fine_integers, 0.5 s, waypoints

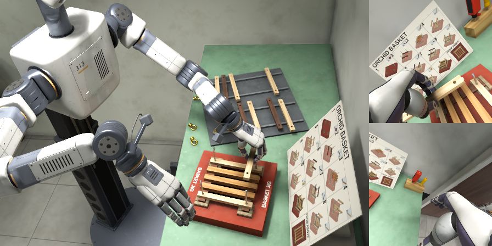R 600 -302 428, 0 0 -100, 100 0 0, 96, tips 15 -12 123, 21 106 124, 4 106 125, -13 107 122, -28 104 102. L 641 91 187, -1 0 -100, -98 -21 1, 14, tips 15 -32 124, 24 -61 125, 7 -61 125, -10 -43 56, -22 -41 51. Base. Camera 968 -679 1198, -43 57 -70, 86 49 -12
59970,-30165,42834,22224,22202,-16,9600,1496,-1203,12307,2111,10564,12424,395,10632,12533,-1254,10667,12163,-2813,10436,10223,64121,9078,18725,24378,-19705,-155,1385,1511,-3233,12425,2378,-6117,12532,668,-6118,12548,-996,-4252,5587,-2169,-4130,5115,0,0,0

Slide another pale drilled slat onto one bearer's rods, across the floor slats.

59954,-30154,42840,22229,22204,-1,9600,1492,-1200,12307,2112,10562,12425,393,10631,12533,-1256,10666,12164,-2814,10435,10224,65924,4585,17636,24146,-20024,-40,0,1689,-5341,11671,2170,-5081,12136,589,-5051,12104,-1045,-4207,5622,-2101,-4044,5198,-3,5,1
